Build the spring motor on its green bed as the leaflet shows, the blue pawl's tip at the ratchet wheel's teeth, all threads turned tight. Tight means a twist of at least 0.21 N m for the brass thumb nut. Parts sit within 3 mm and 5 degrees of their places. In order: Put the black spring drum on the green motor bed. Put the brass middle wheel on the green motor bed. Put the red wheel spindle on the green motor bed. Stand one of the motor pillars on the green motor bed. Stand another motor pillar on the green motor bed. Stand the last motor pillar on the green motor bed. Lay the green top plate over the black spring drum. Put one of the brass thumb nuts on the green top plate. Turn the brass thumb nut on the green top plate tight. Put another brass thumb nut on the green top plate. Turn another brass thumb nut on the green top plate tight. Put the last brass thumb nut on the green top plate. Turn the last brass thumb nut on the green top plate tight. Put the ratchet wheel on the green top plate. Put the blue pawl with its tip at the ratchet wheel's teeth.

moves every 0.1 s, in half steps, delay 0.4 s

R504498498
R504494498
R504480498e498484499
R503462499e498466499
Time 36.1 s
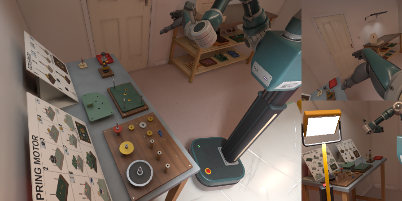C544 R523568437427544553541465584096t515488623i521606624m504606625r487607622l472604602e590518446

R504450498e498456499
R504450498e500456500
R502452497e498458499
R501464498e495462497
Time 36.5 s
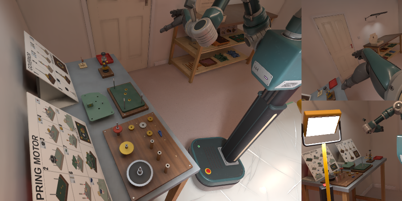C544 R523566437428544553541465584096t515488623i521606624m504606625r487607622l472604602e590516446

R502482497e493476496
hold
hold
R503498499
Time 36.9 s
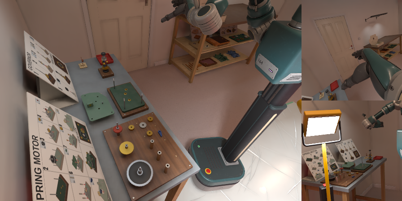C544 R523555437428544553541465584096t515488623i521606624m504606625r487607622l472604602e591506446

hold
hold
R504498498 B504499502
B511498507
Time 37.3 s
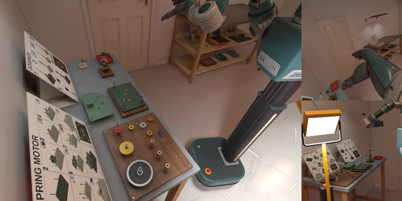C544 R523554437428544553541465584096t515488623i521606624m504606625r487607622l472604602e590503446

B521496514
B531494520
B539492525
B544491529
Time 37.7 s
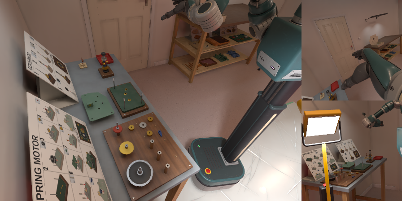C544 R523553436427544553541465585096t515488623i521606624m504606625r487607622l472604602e590503446

B548490531
B550490532
B550491532
B547492532
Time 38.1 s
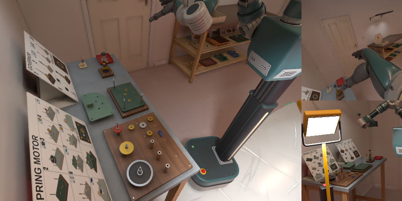C544 R508553428424544548535465587096t515488623i521606624m504606625r487607622l472604602e576503442

B543492529
B537492525
B530494520
B522496514
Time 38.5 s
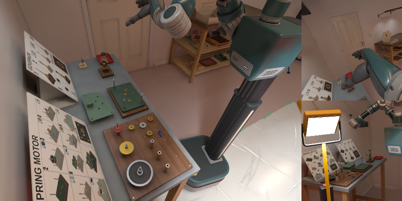C544 R485554415420544541527465590096t515488623i521606624m504606625r487607622l472604602e553503435

B512498508
hold
hold
hold
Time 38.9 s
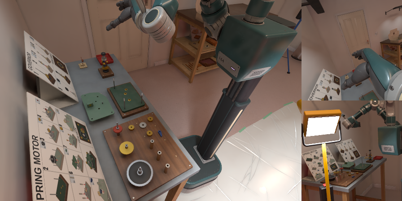C544 R471554403417544535520465591096t515488623i521606624m504606625r487607622l472604602e536503428

hold
hold
hold
hold
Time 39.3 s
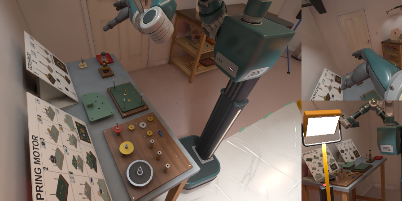C544 R470553401417544535520465592096t515488623i521606624m504606625r487607622l472604602e533503426

hold
R504498499
Ri499500500m500495500r500499500
Ri497500500m500471496r500482501l500495503
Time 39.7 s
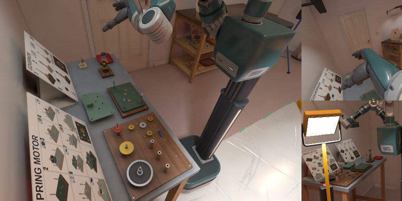C544 R469554401417544534520465592096t515488623i521606624m504606625r487607622l472604602e532503426

Ri495500500m501446477r501452490l503467506
Ri495500500m502446460r502437461l507440489
Rm502467455r502454449l507441460
Rm501489470l502468454
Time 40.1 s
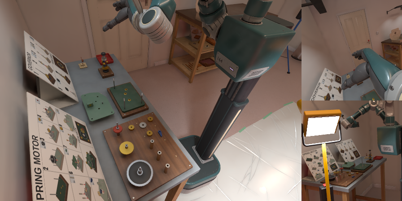C544 R469553401417544534520465592096t515488623i521606624m504603625r487606622l472604602e532503426

Rm500499488r501498479l501494468
Rm500499496l501501491
Rr500500495l501501496
Rr500500498
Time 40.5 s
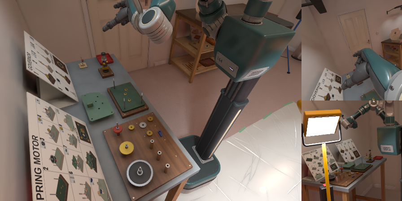C544 R469553401417544535520465592072t515488623i515605624m506545582r489541580l478539581e532503426

Rl500500498
R504500499l500500499
R504506496499500496500
R504520493496498490500
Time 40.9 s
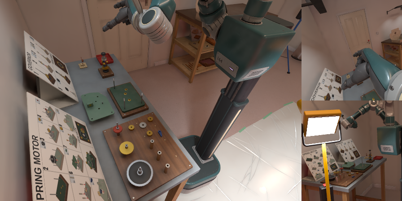C544 R469553401417544534520465592072t515488623i515605624m506543575r490540567l479539561e532503426

R507538487492496483500e490508499
R511556480489494474500e489510497
R519572473485492467500e486512497
R526586466479490459500e482516501
R537600458473488450500e477518503
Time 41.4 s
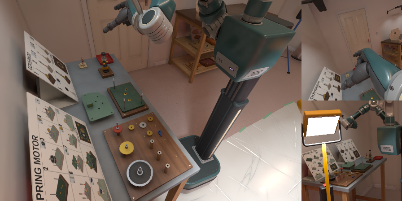C544 R470555401418547533518466592072t515488623i515605624m506543574r490540566l478539560e532504426

R553608448468488445500e473522504
R570612437464488440500e470526504
R589612425459486436500e469530503
R611604413454488430500e467532504
